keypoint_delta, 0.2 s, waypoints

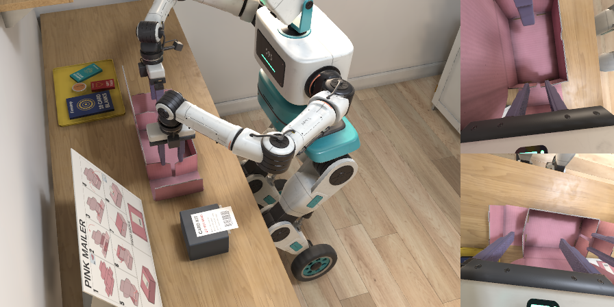R -221 1078 1260, 3 99 -12, 29 -13 -95, 122. L -166 1115 1061, -8 98 19, 96 2 29, 42. Base. Camera 1199, 1 72 70, 100 -1 0

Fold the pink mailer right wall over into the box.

R481499552506508489508485480 L497520499510499500501502497 B500500500
